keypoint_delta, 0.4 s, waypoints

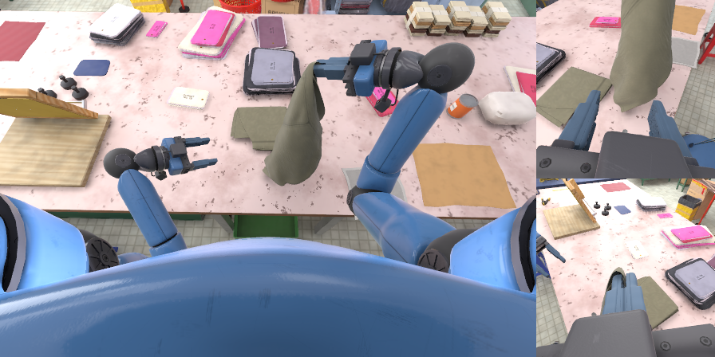R 118 348 423, -76 41 50, 44 -24 86, 3. L -180 577 346, 78 45 42, 37 21 -91, 60. Base. Head 0 66. Camera 983, 0 91 41, 100 0 0

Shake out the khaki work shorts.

R500499500502500503498502495 L500500500498498504501500495 B500500499
